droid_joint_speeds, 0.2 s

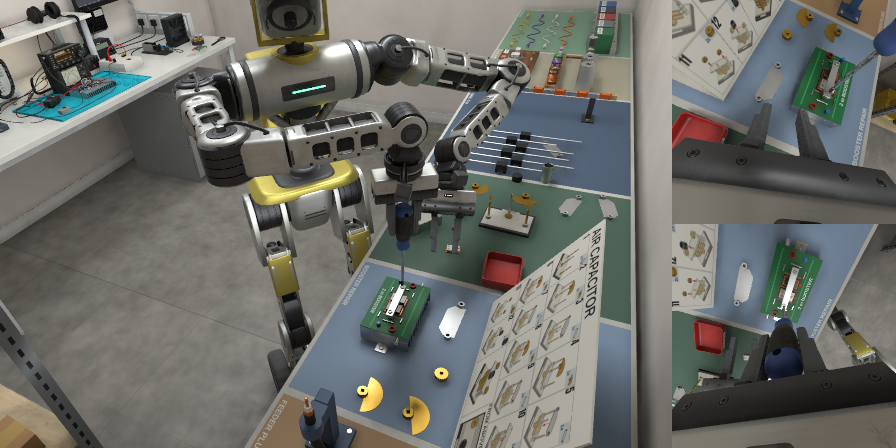R joints 93 3 -88 83 -88 93 -84, 415 64 218, 0 0 -100, -27 -96 0, 33. L joints 43 71 -73 134 -149 42 43, 398 172 112, 58 -40 -71, -57 -82 0, 32. Torso joints 445. Base. Camera 1045 -276 772, -76 25 -60, 37 93 -7

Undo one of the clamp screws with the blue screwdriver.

[0.02, -0.02, -0.02, -0.04, 0.03, -0.01, 2.03, 0.79, 0.00, 0.00, 0.00, 0.00, 0.00, 0.00, 0.00, 0.71, 0.000, 0.000, 0.000, 0.00]
